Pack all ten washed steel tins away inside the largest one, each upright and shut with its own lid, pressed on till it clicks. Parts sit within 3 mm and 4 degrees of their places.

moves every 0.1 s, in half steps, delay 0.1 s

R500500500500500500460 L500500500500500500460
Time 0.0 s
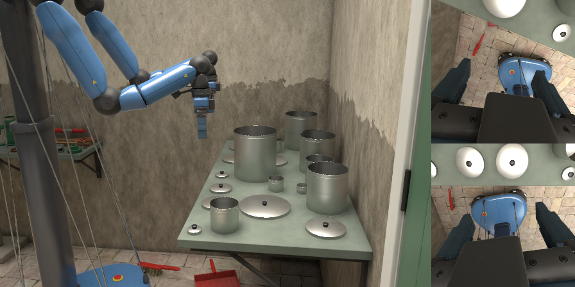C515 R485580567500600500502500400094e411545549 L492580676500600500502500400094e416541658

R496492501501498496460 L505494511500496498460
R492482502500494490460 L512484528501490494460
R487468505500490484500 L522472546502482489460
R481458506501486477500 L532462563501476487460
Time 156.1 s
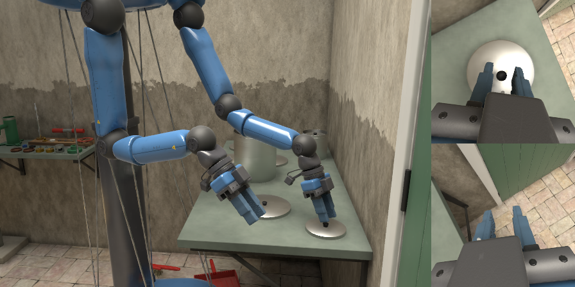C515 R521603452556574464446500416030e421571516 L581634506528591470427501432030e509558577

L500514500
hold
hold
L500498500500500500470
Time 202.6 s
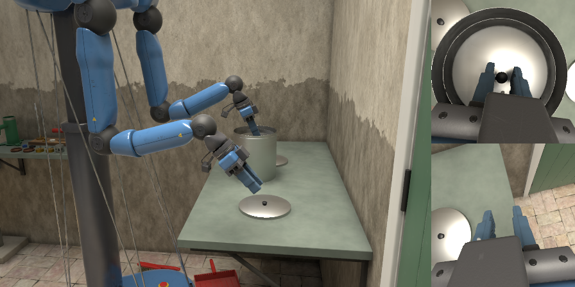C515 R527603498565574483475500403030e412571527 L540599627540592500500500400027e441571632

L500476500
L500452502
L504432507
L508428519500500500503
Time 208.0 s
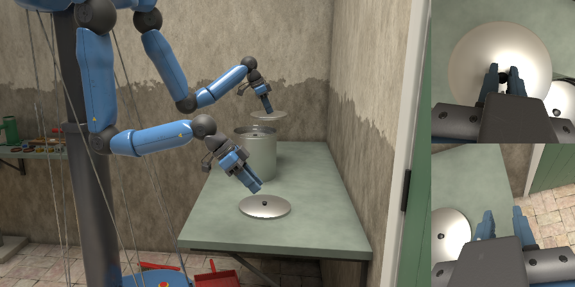C515 R527603498565574483475500403030e412571527 L558581662541591501500501400017e466565642

L454492412
L454494410
L454496412
L457502417
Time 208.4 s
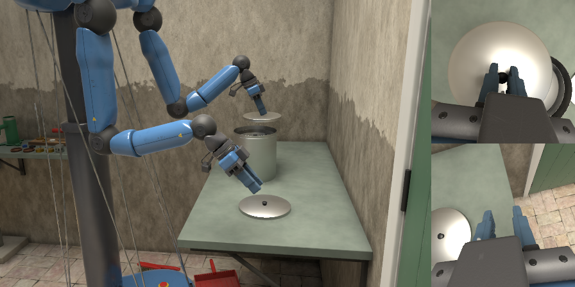C515 R527603497565574483475500403030e412571527 L549580646541591501500501400017e457568635

L462510429
L475522452
L487528476
L494520491
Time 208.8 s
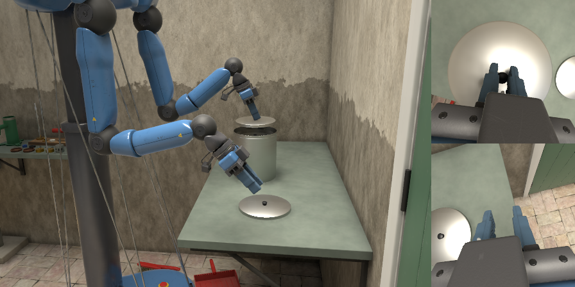C515 R527603497565574483475500403030e412571527 L540582628541591501500501400017e448570632

hold
hold
hold
L502512500
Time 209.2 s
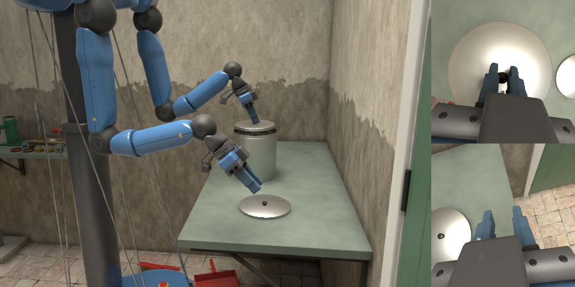C515 R527603498565574483475500403030e412571527 L539585627541591500500500400017e446570632

L504526499
L502530502
L500526502
L500522500
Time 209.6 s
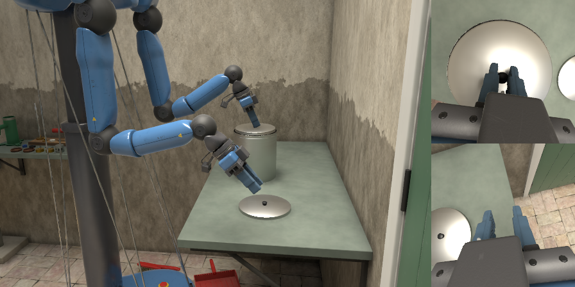C515 R527603497565574483475500403030e412571527 L540589627541591500500500400017e444571632

L500516498
L500514500
L498516500
L498518500
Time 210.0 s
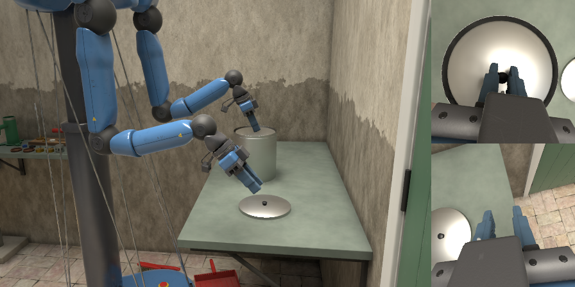C515 R527603497565574483475500403030e412571527 L540593627541591500500500400017e443571632

L500520500
L500528500
L500536500
L500536500
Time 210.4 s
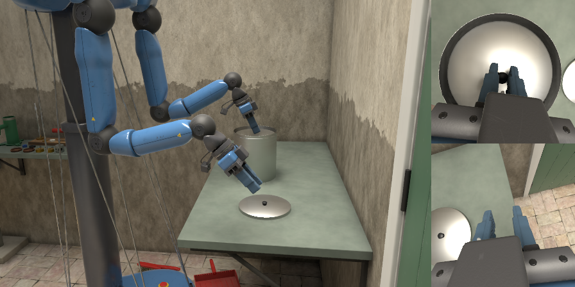C515 R526603497565574483475500403030e412571527 L540595627542591500500500400017e441571632

hold
hold
hold
L500526500
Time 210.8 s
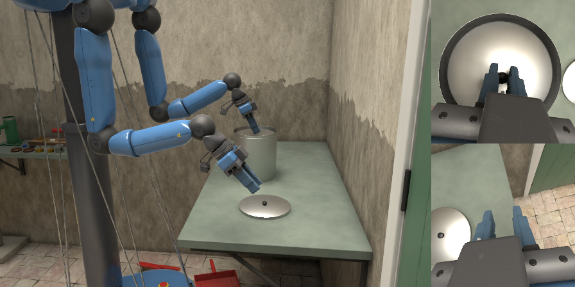C515 R526603497565574483475500403030e412571527 L540595627543590501500500400017e441571632

L500516500
L500508500
L500502500499500504510
L500500500
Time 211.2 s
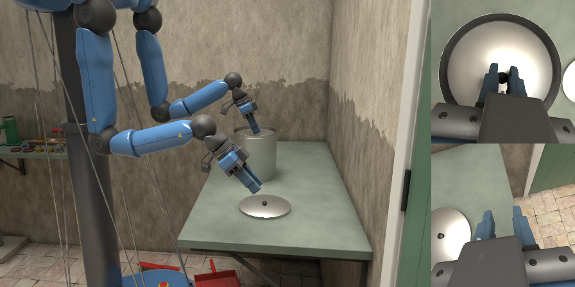C515 R527603497565574483475500403030e412571527 L540595627541591500500500400017e441571632

hold
hold
hold
hold
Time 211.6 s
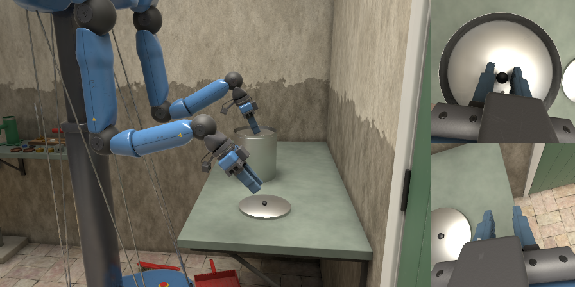C515 R526603497565574483475500403030e412571527 L540595627541591500500500400027e442571632

L500496500
L500478500
L502458498
L499446488500502500500
L500446471500506500503
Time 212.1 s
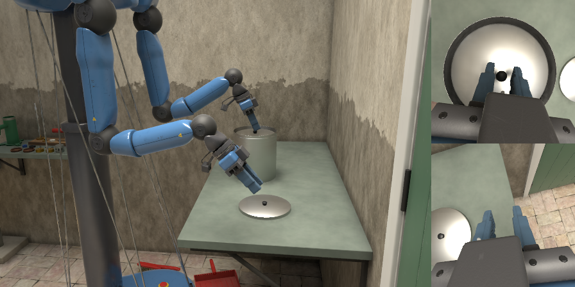C515 R527603497565574483475500403030e412571527 L540590627541591500500500400027e444571632

L500464445500512500500
L501486420500518502500
L500506406500522502500
L499520402500522500500
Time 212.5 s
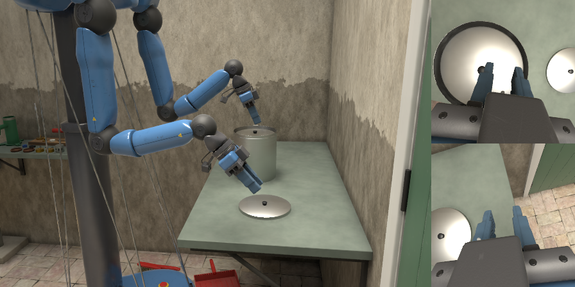C515 R527603498565574483475500403030e412571527 L540582616540592497492500400030e449570630

L499530402500522498500
L499536404500522498500
L500540406498522500500
L500546408498522500500
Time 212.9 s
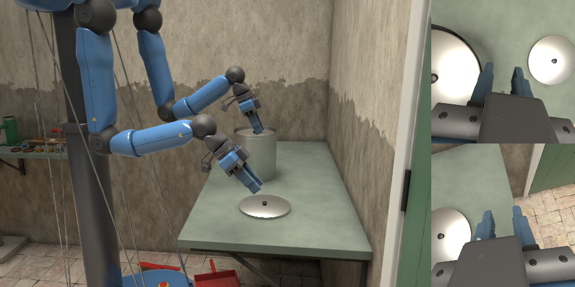C515 R527603497565574483475500403030e412571527 L540588594540591491475501403030e450570626

L499550410498522500500
L499552412498520500500
L500556416498520500500
L499560418500520500500
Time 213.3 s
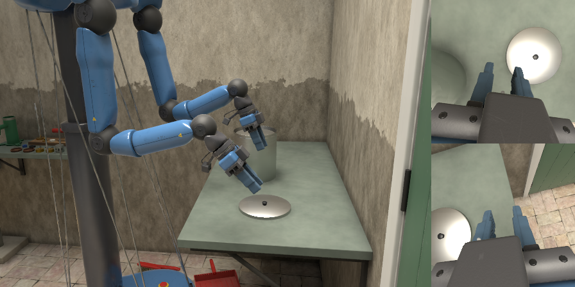C515 R527603497565574483475500403030e412571527 L539597577537592485462500408030e452569622

L499564420500518498500
L498566425498518498500
L500570433498516500500
L500572443498514500500
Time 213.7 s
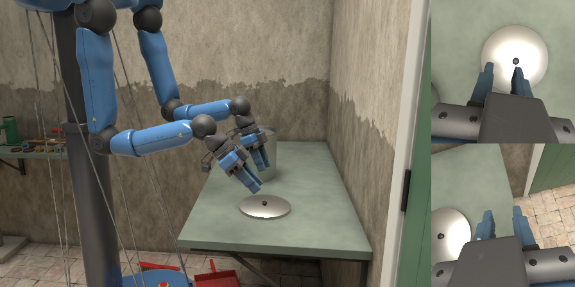C515 R527603497565574483475500403030e412571527 L539613556535592479448501415030e455567616

L500560463
L500544484500504500500
L499522496
L498508500
